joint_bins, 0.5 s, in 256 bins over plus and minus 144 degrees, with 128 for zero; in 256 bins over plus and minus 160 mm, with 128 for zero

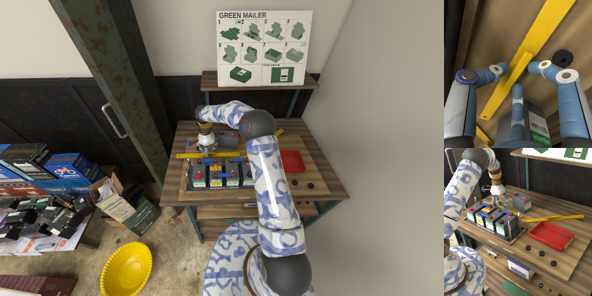R joints -5 52 28 74 -25 61 37, 590 204 888, 0 -1 -100, 100 0 0, 34, tips 0 -24 147, 23 12 147, -22 12 147. Torso joints 525. Base. Camera 19 148 1548, 67 -3 -74, -4 -100 0

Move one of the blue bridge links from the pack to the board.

129 116 127 134 134 132 139 58 128 128 128 125 128 127 130 128 127 128 128 128 128
